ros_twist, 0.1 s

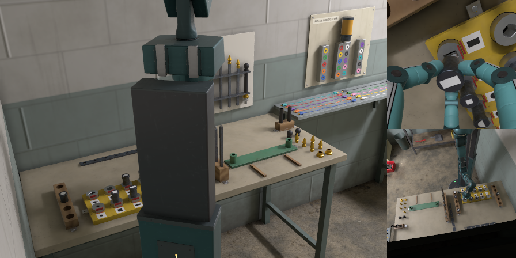R 399 267 100, -1 -1 -100, -97 24 1, 23, tips 0 -21 152, 16 9 152, -18 10 152. Base. Camera -1087 -334 990, 87 25 -42, 26 -96 -3

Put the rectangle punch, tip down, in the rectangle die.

twist: {linear: {x: -0.001, y: -0.001, z: -0.005}, angular: {x: 0.00, y: 0.00, z: 0.00}}
gripper: {position: 0.009}
thumb: {thumb_x: 0.000, thumb_y: 0.000, thumb_z: 0.000}
index: {index_x: 0.000, index_y: 0.000, index_z: 0.000}
middle: {middle_x: 0.000, middle_y: 0.000, middle_z: 0.000}
cmd_vel: {linear: {x: 0.000, y: 0.000}, angular: {z: 0.00}}
